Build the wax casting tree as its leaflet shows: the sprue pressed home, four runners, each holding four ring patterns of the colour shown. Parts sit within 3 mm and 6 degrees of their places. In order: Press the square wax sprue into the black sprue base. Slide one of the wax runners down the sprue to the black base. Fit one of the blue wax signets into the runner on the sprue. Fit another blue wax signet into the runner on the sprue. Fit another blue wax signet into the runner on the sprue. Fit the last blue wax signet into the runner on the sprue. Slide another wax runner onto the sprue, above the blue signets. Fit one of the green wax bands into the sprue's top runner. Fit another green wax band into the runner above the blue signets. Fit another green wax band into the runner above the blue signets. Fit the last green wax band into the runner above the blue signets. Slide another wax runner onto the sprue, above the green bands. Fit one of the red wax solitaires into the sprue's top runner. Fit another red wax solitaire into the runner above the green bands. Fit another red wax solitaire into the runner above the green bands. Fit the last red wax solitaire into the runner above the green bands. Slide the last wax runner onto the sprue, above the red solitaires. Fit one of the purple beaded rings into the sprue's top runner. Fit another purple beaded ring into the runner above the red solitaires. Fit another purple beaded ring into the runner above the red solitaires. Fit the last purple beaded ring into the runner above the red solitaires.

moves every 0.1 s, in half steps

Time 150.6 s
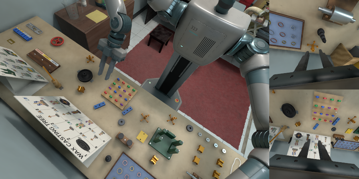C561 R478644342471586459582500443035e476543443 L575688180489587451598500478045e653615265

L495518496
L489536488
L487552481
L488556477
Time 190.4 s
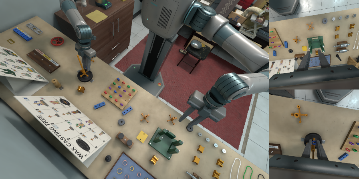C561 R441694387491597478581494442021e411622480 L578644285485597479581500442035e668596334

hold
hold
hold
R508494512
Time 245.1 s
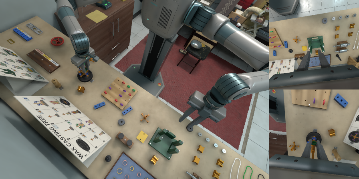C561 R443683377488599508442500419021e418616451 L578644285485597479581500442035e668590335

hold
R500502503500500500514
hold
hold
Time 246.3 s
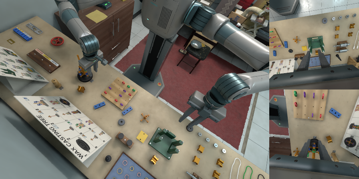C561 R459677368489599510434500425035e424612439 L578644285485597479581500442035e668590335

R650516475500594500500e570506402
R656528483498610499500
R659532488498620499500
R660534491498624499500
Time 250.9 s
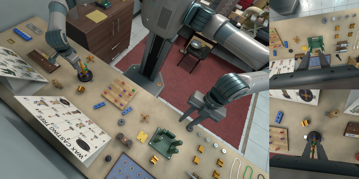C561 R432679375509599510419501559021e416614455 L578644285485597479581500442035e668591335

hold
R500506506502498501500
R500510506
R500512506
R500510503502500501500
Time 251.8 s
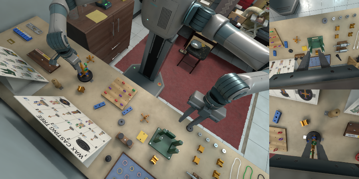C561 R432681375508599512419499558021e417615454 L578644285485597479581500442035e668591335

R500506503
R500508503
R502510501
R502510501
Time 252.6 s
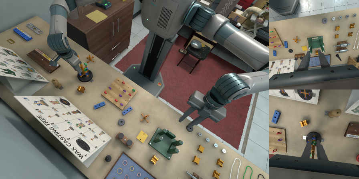C561 R432683375508599512419499558021e417616454 L578644285485597479581500442035e668591335

hold
hold
R500500503500500500514
hold
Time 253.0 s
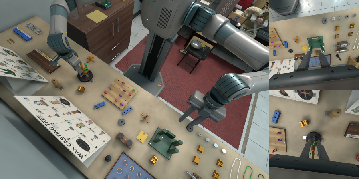C561 R432683375508599512419499558035e417616454 L578644285485597479581500442035e668591335

hold
hold
R495496496
R484482481
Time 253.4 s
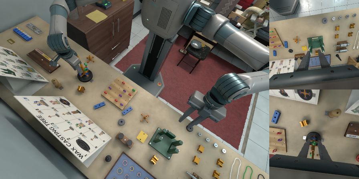C561 R432683375508599512419499558035e417616454 L578644285485597479581500442035e668591335

R480472465
R486466454
R514470446
R553474440
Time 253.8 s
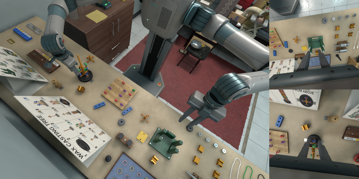C561 R430679368508599512419499558035e420613447 L578644285485597479581500442035e668591335

R593482437
R624490440
R642500453
R654510470
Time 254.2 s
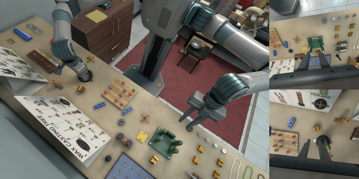C561 R447676358507599512419499558035e426613436 L578644285485597479581500442035e668591335

R659518486498500499500
R661524495
R662526501
R663528502
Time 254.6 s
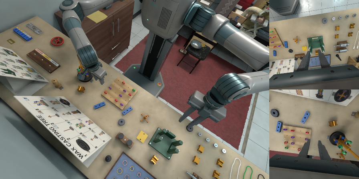C561 R472680355507599512419499558035e433616427 L578644285485597479581500442035e668591335

R663526502
R663526502
R663526502
R663526502
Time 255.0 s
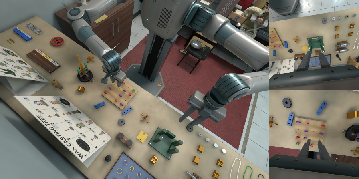C561 R498684355507599512418499558035e443620417 L578644285485597479581500442035e668590335

R653528502
R638536502
R607550504
R568566503
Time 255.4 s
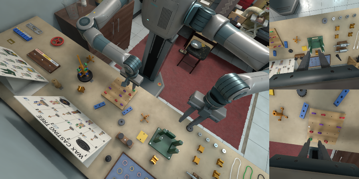C561 R520689355507599512418499558035e456625408 L578644285485597479581500442035e668590335

R534576503
R515578504
R505566504
R502542504
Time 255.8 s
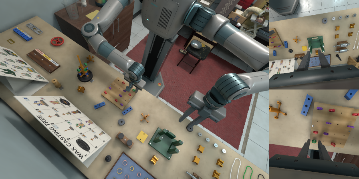C561 R525701355508599512418500558035e460632408 L578644285485597479581500442035e668590335

hold
hold
hold
hold
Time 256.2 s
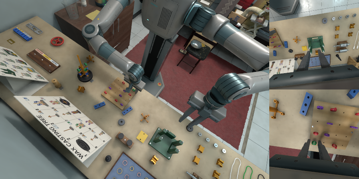C561 R525703355508599512418500558035e460633408 L578644285485597479581500442035e668590335

R500500503500500500465
hold
hold
hold
R502498504
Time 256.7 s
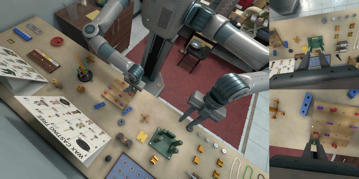C561 R525703355508599512418500558021e460633408 L578644285485597479581500442035e668590335

R502474504
R499446504
R490420505
R475412505
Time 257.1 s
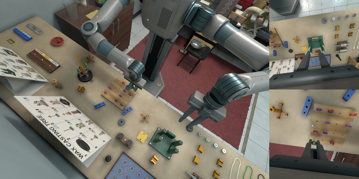C561 R524695355508599511419500558021e459629408 L578644285485597479581500442035e668590335

R440424506
R400444507500500500500
R366462510
R346470511
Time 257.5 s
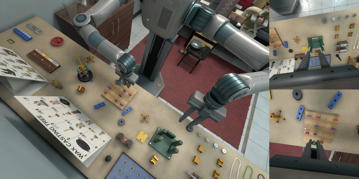C561 R509686355508599511418500558021e450622412 L578644285485597479581500442035e668590335

R336474513
R334474514
R335474512
R333474511
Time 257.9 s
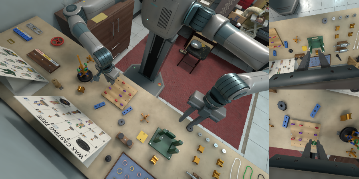C561 R482681357508599511419500558021e437618424 L578644285485597479581500442035e668590335

R333476511
R332476512
R332478515499504502500
R334478522499510502500
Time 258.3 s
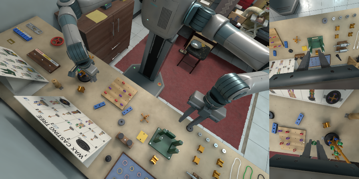C561 R455678358509599511419500559021e428614433 L578644285485597479581500442035e668591335

R338484536499528502500
R343488553500546500500
R358494568502566501500
R377498580502582501500
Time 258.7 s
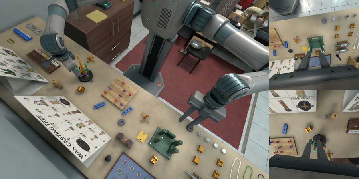C561 R431676366511599509437500578021e420612445 L578644285485597479581500442035e668591335

R408502584502598501500
R439502584499610502500
R469502583500620500500
R491504579500622500500
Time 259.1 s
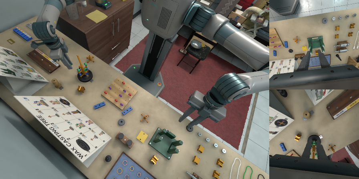C561 R421676379513599501493500600021e413614463 L578644285485597479581500442035e668591335

R516504568501620498500
R536508557501612498500
R550514534500590497500
R554522514500562497500
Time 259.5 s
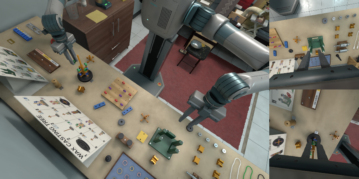C561 R426677387512599493549500587021e410615478 L578644285485597479581500442035e668591335

R543520499500536497500
R525514498
hold
hold
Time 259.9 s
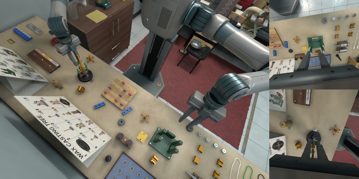C561 R430679386512599492558500581021e410617478 L578644285485597479581500442035e668591335

hold
hold
R503506503
R502510501503500500500
R502512501
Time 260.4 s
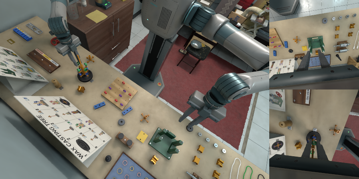C561 R430680386512599492558499581021e410618478 L578644285485597479581500442035e668591335

R502510501
hold
R502506504
R500506503
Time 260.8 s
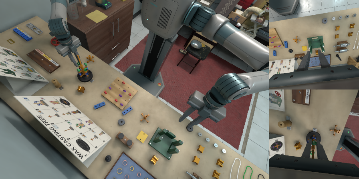C561 R430681386512599493558498581021e410618477 L578644285485597479581500442035e668591335

R500506503
R500506503
R500508503
R500510503
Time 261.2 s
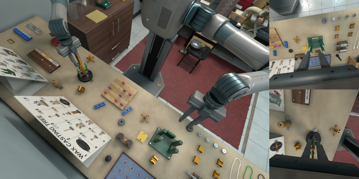C561 R430682386512599493558498581021e410618477 L578644285485597479581500442035e668591335

R499512504
hold
hold
hold
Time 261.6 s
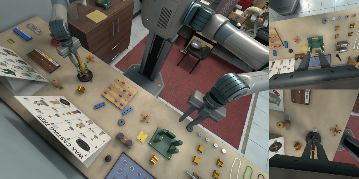C561 R430683386512599493558498581021e410619477 L578644285485597479581500442035e668591335

R500502503500500500514 L500500503500500500510
hold
hold
hold
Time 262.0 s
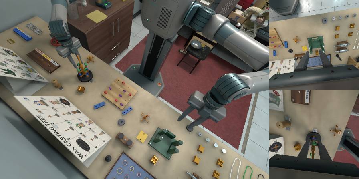C561 R430683386512599493558498581035e410619477 L578644285485597479581500442045e668591335

R499498504 L498502506500498500500
R484486515 L482516521497494503500
R467470530499498502500 L459534539493486505500e467502480
R447452544499484502500 L434556562489478507500e451504471
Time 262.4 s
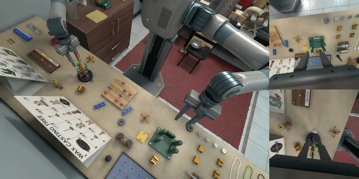C561 R427681388512599493558499582035e410618479 L574647288484596476584500445045e668591334

R434434559498466499500 L414572579486472507500e429508460
R426420568498440499500 L406586586485468508500e411516453
R423412576498418499500 L406596586484466510500e394522449
R429422571498400499500 L414604579484466510500
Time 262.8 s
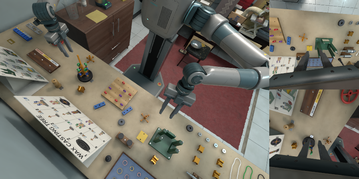C561 R415668399514599497528499596035e408612487 L560661301486593465592499461045e658592329

R440436565500388497500 L424610572482468509500
R451454558501380498500 L433616564484468507500
R459466549500376500500 L442618556485470505500
R465476544500376500500e501476472 L454608545488474505500
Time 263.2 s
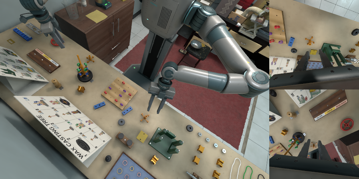C561 R407661407514599506463500593035e408607490 L549679310491589455598499478045e640600322

R468482541500376500500e499466476 L465588536489478504500
R471486541500376500500e500468479 L479558524492486504500
R473488538502376501500e501470483
R475490536502376501500e502472486
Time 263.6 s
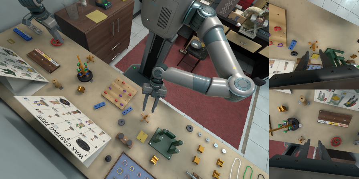C561 R401658413507599514413500549035e408602491 L545688314493587450599500486045e629608320

R474494533502374501500e501478490
R474496533501374498500
R476496532501376498500
R476496532501376498500
